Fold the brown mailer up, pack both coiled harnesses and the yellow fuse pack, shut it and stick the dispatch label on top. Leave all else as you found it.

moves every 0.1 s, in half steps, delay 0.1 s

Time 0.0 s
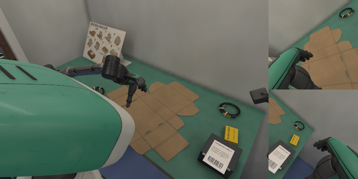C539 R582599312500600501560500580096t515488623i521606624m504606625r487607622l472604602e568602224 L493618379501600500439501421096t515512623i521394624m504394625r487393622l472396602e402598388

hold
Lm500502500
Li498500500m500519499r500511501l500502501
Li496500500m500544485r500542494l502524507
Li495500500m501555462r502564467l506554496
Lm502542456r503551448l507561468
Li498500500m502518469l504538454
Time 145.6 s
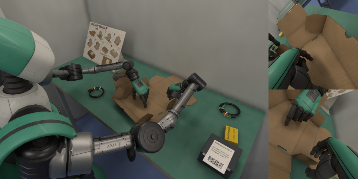C539 R542655410507599509447496585036t515522624i521572625m504572625r487573622l472575609e500615325 L497665419500600502435499576055t515501625i515405625m507456574r490459566l479461560e402630448

Rt500501500m500499500r500498500l500499500
Rt500504500i500496500m500495500r500495500l500495500
Rr500495500
Rt500504500i500496500m500495500r500495500l500495500
Rt500504500i500496500m500495500r500495500l500495500
Ri500496500m500495500r500495500l500495500
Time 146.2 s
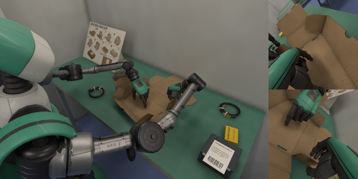C539 R541655410507599509447496584027t515526624i521568625m504567625r487568622l472570609e500615326 L497665420500600502435499576055t515501625i515405626m507456574r490459566l479461560e402630448

Rt500503500i500496500m500495500r500495500l500495500
Rt500504500i500496500m500495500r500495500l500495500
Rt500504500i500496500m500495500r500494500l500495500
Rt500504500i500495500m500495500r500494500l500495500
Rt500504500i500495500m500495500r500494500l500495500
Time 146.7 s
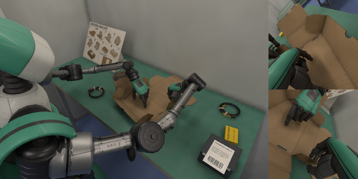C539 R542655410507599509447496584016t515530624i521563625m504560625r487561622l472563609e500615326 L497665420500600502435499576055t515501625i515405626m507456574r490459566l479461560e402630448

Rt500504500i500495500m500495500r500494500l500495500
Rt500504500i500495500m500495500r500495500l501495500 Li501512501
Rt500504500i500495500m500495500l501496500
Rt500504500i500495500
Rt500502499i500499499m500499499r500497500l500496500
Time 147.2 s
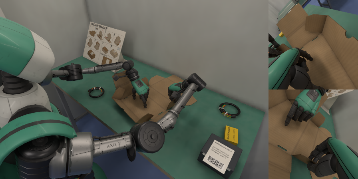C539 R542655410507599509447496585003t515536625i521555626m504553626r487551622l473554609e500615326 L497665419500600502435499576055t515501625i515406625m507456574r490459566l479461560e402630448

Rt501509497i500497498m500497498 Li502511501
Rt501515494i500495497m501496497
Rt501516494i500493497m501494497
R492496497501500494500m501493497r500499500l500499500
R479486491503500488500
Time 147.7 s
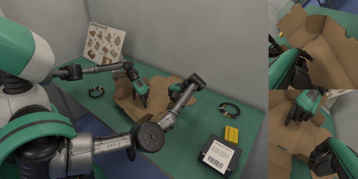C539 R542655410507599509447496584000t515538624i521552624m504553626r487549622l472551609e500615326 L497665419500600502435499576055t515501625i515406625m507456574r490459566l479461560e402630448

R467482486506500485500
R463484486508500483500t502514495
R460488483508500481500
R460492483508500483500
R458498483506500483500
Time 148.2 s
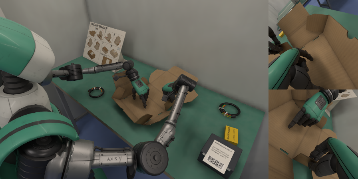C539 R535652407522596515447500585000t514539624i521552624m504553626r487548622l472550609e501623310 L497665419500600501436499577054t515501625i517406625m507456574r490459566l479461560e402630448

R458504483506500483500
R456512481506500485500
R456520479506498487500t503515494i499493497
R458532479504498486500 Li498510502
R462542477502498486500t501516494 Li497510502
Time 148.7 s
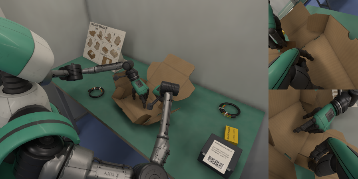C539 R527650404538590522447502585000t516539624i521552624m504552626r487546621l472550609e499627296 L496665419500600501436499577054t515501625i518407625m507456574r490459566l479461560e402630448

R467550476502500486500
R473558477501500488500 Li497509501
R484556484498500496500 Li498510500
Rm500496498
R512540497i499494498 Li499509500
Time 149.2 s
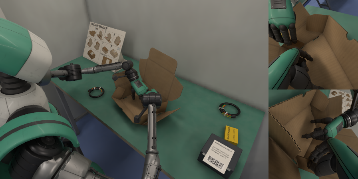C539 R517653398554578530446505584000t518538624i521551624m504550625r488543617l472550609e496631285 L496665419500600502436498577054t515501625i515406626m507456574r490459566l479461560e402630448

hold
hold
R518530500492506513500
R524520503490510519500
R522518503490510519500
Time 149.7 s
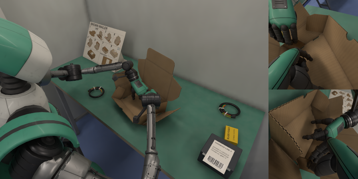C539 R516653398554579529447505584000t518537624i520551624m504549625r488542617l472550609e496631285 L496665419500600502436498577054t515501625i515406625m507456574r490459566l479461560e402630448

R512526497493508511500
R501536492498506504500
R495542489498504498500
R499542492498502500500
hold
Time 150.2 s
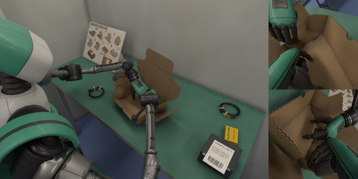C539 R516653398555580526451505587000t518537624i520551624m504550625r488543618l472550609e496631285 L496665419500600502436498577054t515501625i515406625m507456574r490459566l479461560e402630448

Li499508501
hold
hold
R518526500493502511500
R524518505492502515500e509492513
hold
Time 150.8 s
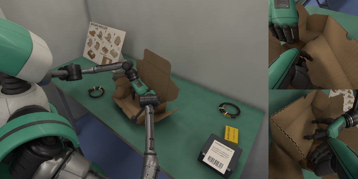C539 R516653397554580526450506587000t518538624i520551624m504550625r489541617l472550609e496631284 L496665419500600502436498577054t515501625i515406625m507456574r490459566l479461560e402630448

hold
R508528499498502504500
R505534495498502500500
R503536494498502500500
hold
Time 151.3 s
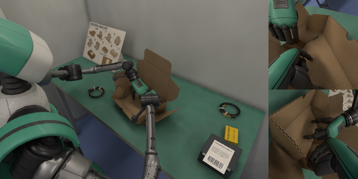C539 R516653397554580526451505587000t518539624i520552625m504551625r489541617l472550609e496630284 L496665419500600502436498577054t515501625i515406626m507456574r490459566l479461560e402630448

hold
hold
R511526505
R509526507 L503520508
R509524507 L503500510i499507500
L501474510
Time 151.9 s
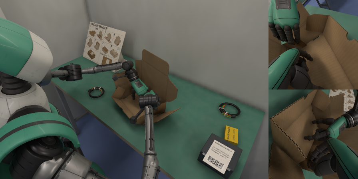C539 R515654397555579526451505587000t518539624i520552625m504551625r489539617l472550609e496631284 L496665419499600502436498577054t515501625i515406626m507456574r490459566l479461560e402630448

L497438512500496502500
L488412515496494498500i500495500
L480402520493494493500i501493500e479468526
L475400525491494493500
L468408536489496493500
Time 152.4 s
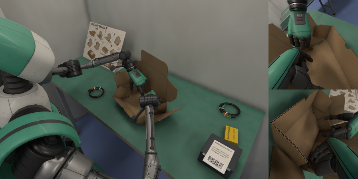C539 R516655398555580526451505587000t518539624i520553625m504551625r489539616l472550609e496631284 L493648422501600501433500575053t515501625i514408626m507456574r490459566l479461560e400624452

L458418547487498490500
L449432560485500488500
L443442570483504488500
L441448574483504488500
L443454570485504490500
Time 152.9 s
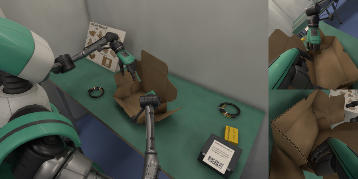C539 R516655398555580526451505587000t518539624i520553625m504551625r489539616l472550609e496631284 L481626435511599489434516573054t515501625i515406626m507456574r490459566l479461560e388620459

L467472544491502495500
L490492517
hold
hold
hold
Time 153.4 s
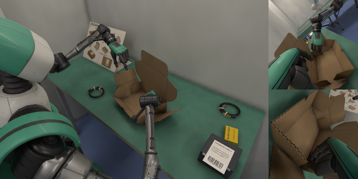C539 R516655398555580526451505587000t518539624i520553625m504551625r489539616l472550609e496631284 L473620444516597482436524573054t515501625i515406626m507456574r490459566l479461560e380619460

hold
Lt500501500i501498500m499500504r500501501
Lt500505500i502494500m499498520r500503512l500501504
Lt500509499i504492499m498477541r498489540l501499526
Lt500510499i505492499m498445545r496460553l497476546
Li504494499m499447529r496434540l492441539
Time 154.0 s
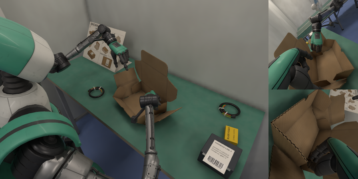C539 R516655398555580526451505587000t518539624i520553625m504551625r489539616l472550609e496631284 L473620444516597482436524573064t515505624i517400625m505453596r490462582l480463568e381619460

Lm500464509r499443515l492440517
Lm500483500r501475501l495459496
Lr501490498l500486495
L500502504t500498501i500502501m500502500r500501499l501498499
L480504520498490500500t500494501i500505501m500504499r500503499l501500500
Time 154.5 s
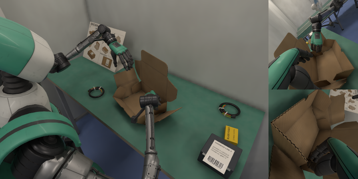C539 R516655398555580526451505587000t518539624i520553625m504551625r489539616l472550609e496631284 L473620444516597482436524573096t515512623i521394624m504396626r488397622l471399604e381619460

L455506537494480497500t500496501m500504500l500501501e427496507
L442508548492476497500t500497501l500501501e409492505
L442510548492476499500t501492502i500504501m500502500e407490499
L444522546490474499500t500499500i500501500m500501500e402486493
Rt500515494i500492496r498510506 L447534542490472499500t500494501i500504501m500502500e395476488
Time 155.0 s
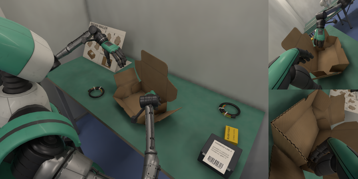C539 R516655398555580526451505587000t518539624i520553625m504551625r489539616l472550609e496631284 L462621452521596480426529560090t515506625i521400625m504400625r488400621l472400605e363618461

L458554529490472497500t500503499i500499499m500499500
L474570515490474497500
L486578502490476497500m500499500
L495576493492476499500i500499500
L504566480496478504500
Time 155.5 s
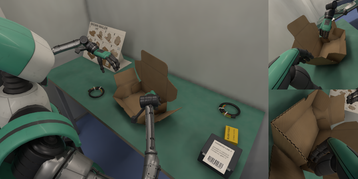C539 R516655398555579526451505587000t518539624i521553624m504551625r489539616l472550609e496631284 L452635459529593478414536537090t515505625i521401625m504400625r488400621l472401605e340610457

L512556467497478506500
L517550462497478508500
L517546460499476510500
L517534460499472510500
L515522457497468510500
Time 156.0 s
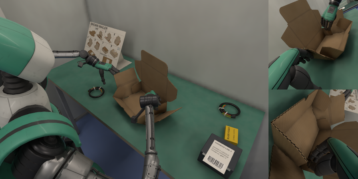C539 R516655398555579526451505587000t518539624i521553624m504551625r489539616l472550609e496631284 L454650451529594481407532517090t515506624i521401625m504400625r488400621l472401605e336605456

L515512459497466508500
L515506461497464508500
L514504463497464508500
L514504467497462508500
L513504471499462506500
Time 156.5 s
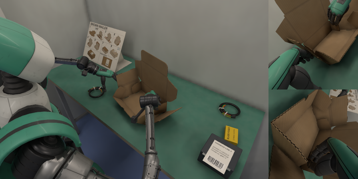C539 R516655398555579526451505587000t518539624i521553624m504551625r489539616l472550609e496631284 L457654441526595486404525490090t515506624i521401625m504400625r488400621l472401605e338609456

L513502475502462502500
L513502479502462502500
L512502481502462502500
L512502481504464502500
L513502479504464502500i501499500
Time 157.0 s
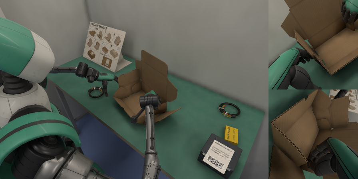C539 R516655398555579526451505587000t518539624i521553625m504551625r490539616l472550609e496631284 L460654434527596495414522455090t515506624i521401625m504400625r488400621l472401605e346628452

L513502479502462502500
L511504479502462502500i501499500
L511504479504464502500
L513504479504466504500e570540474
L510504487502480504500
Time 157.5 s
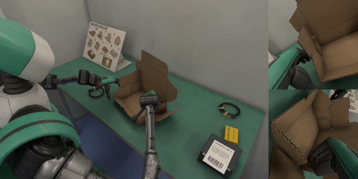C539 R516655398555579526451505587000t518539624i521553625m504551625r490539616l472550609e496631284 L463654430527596505432523431091t515506624i521400625m504400625r488400621l472401605e362645445

L505504495
hold
L502504500500500502500i501501500
L502504500500500502500
hold
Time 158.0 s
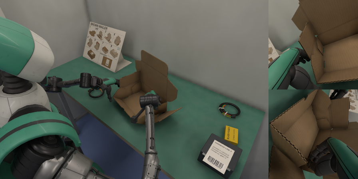C539 R516655398555579526451505587000t518539624i521553625m504551625r490539616l472550609e496631284 L464654427526596509441523423091t515506624i521400625m504400625r488400621l472401605e368647443

hold
L506500501504498498500t500498500i500504500m500503500r500503500l500502501
L510496501509496495500t500492500i500509500m500508500r500509500l500506503
L512490501515494494500t500488500i500513500m500512500r500513500l500510504
L512484501519494494500t500489500i500512500m500512500r500512500l501510503
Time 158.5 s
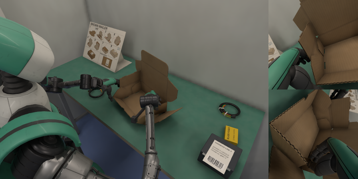C539 R516655398555579526451505587000t518539624i521553625m504551625r490539616l472550609e496631284 L464653428528595514443528423079t515501625i520407625m504406625r488406621l472404607e369648443

Ri499491497m500495497r497511507 L512482499523496493500t500491500i501506500m500505500r500505500l501505502
L512482497527500491500t500504500i501504500m500505500r500503500l500504500
L512484497529504489500t500495500i501503500m500501500r500504500l500504500
L513488495530508487500t501486499i500507500m500503499
L513492495528514483500t501477498i500509500m500503499
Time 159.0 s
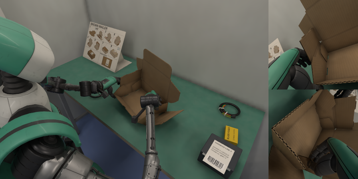C539 R517655398555580526452505587000t518540623i521554625m504550624r490537615l472550609e496630284 L467649428534588533447547429064t515495625i520416625m504415625r488416621l473415609e373648443

L512496499528516483500
Ri500490496r497514508 L510498499524520483500t500488498i501509499m500508500r500504500l500504500e467476522
L508500497522524482500t500495499m500508500r500509500l500510500
Rt499514495i500491497m501497499r498510506 L508500497518526482500t499501501i502505500r500510500l500510500
L511502495516528482500i502504500r500508500l500508500
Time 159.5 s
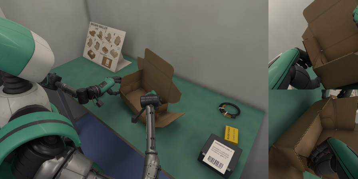C539 R517654398555580526452505587000t518540623i521554625m504550624r490537615l472550609e496631284 L469647428552572546448569450037t516476623i519424625m504423624r488422621l473420609e365643447

L511504495514530482500i502503500r500505500l500505500
L511506495512532481500t501500500m500501501r500502500l500502500
L510506497510532481500t501500500r500503500l500502500
L511506495510530483500r500502500
L511504493507520489500t501499500i503502500
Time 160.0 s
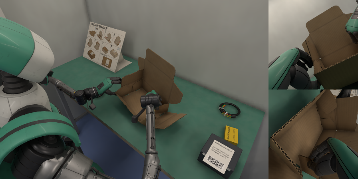C539 R517654398555580525452505588000t517539624i521554626m504549624r490536615l472550609e496631284 L471646428573556539451583472040t514481624i518426625m504426625r488431621l473429609e353634452

L511504493505510495500
Lt500498500
Li503501500
L509502495t499498500i502501500
L506508497498502498500i502500500m500499500r500498500l500498500
L502512500496502496500t499499500i503498500m500498500r500494500l500494500
